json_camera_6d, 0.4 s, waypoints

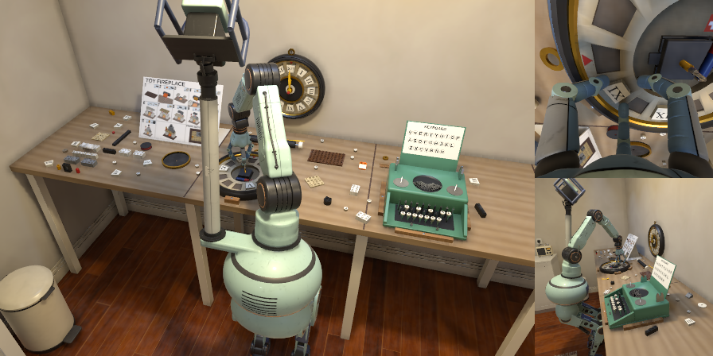R -114 -86 1837, 0 76 65, -72 45 -53, 48, tips 0 -32 146, 26 15 146, -30 17 146. Base. Camera 1858, -2 -80 -60
{"arm": {"position": [-0.114, -0.086, 1.837], "rotation": [0.694, 0.465, -0.550, -0.720, 0.452, -0.527], "gripper": 0.048, "thumb": [0.000, -0.032, 0.146], "index": [0.026, 0.015, 0.146], "middle": [-0.030, 0.017, 0.146]}, "base": [0.000, 0.000, 0.000]}

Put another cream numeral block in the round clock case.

{"arm": {"position": [-0.115, -0.104, 1.823], "rotation": [0.694, 0.465, -0.550, -0.720, 0.452, -0.527], "gripper": 0.056, "thumb": [0.000, -0.036, 0.146], "index": [0.031, 0.018, 0.146], "middle": [-0.032, 0.018, 0.146]}, "base": [0.000, 0.000, 0.000]}
